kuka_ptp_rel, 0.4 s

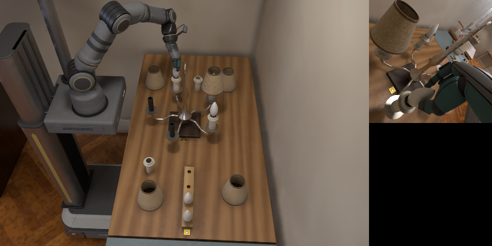R joints -19 33 33 95 134 -86 -39, 409 206 233, 0 0 -100, 26 -96 0, 14, tips 9 20 104, 15 55 105, 5 38 53. Torso joints 590. Base. Camera 481 -927 1165, -2 65 -76, 100 4 1

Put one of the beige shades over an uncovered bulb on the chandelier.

PTP_REL {A1 0.18, A2 -4.75, A3 1.07, A4 -2.69, A5 -1.33, A6 -1.26, A7 -2.61}
GRIP(24.5)
SET_thumb({thumb_x 2.1, thumb_y -8.9, thumb_z 1.4})
SET_index({index_x -0.2, index_y 11.8, index_z 0.5})
SET_middle({middle_x 0.0, middle_y -1.1, middle_z 5.0})
